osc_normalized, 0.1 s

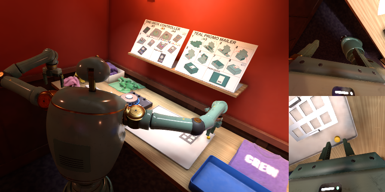R 360 -716 53, 0 0 -100, 73 -68 0, 38. L 366 399 199, 0 1 -100, 0 -100 -1, 110. Base. Camera -673 -365 826, 87 10 -49, 18 -98 11

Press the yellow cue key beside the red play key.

[0.000, 0.000, 0.000, 0.000, 0.000, 0.000, 0.30, 0.000, 0.000, 0.000, 0.000, 0.000, 0.000, -1.00, 0.000, 0.000, 0.000]
